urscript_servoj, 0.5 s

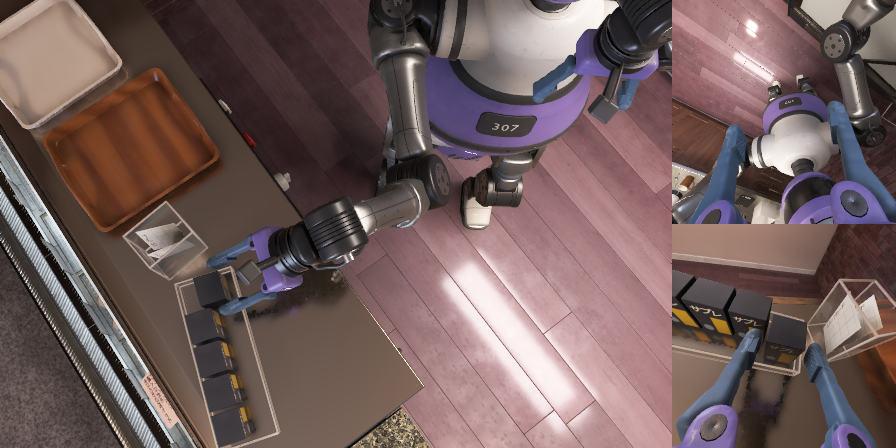R joints 86 -13 32 75 101 89 12, 597 -482 62, 33 -75 -57, -92 -40 0, 55. L joints 159 0 -106 57 -23 115 -117, 308 -7 191, 0 0 -100, 0 -100 0, 100. Torso joints 301. Camera 718 -308 953, -25 -2 -97, -9 100 0
servoj([1.4925, -0.2353, 0.5523, 1.3159, 1.7604, 1.5591, 0.2175]) # right
rq_move(115) # right
servoj([2.7721, 0.0020, -1.8444, 1.0001, -0.3943, 2.0067, -2.0380]) # left
rq_move(0) # left
set_torso([0.301])

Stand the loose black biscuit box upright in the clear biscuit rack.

servoj([1.5681, -0.3007, 0.4540, 1.3180, 1.7011, 1.6994, 0.2049]) # right
rq_move(51) # right
servoj([2.7713, 0.0000, -1.8445, 0.9980, -0.3947, 2.0072, -2.0382]) # left
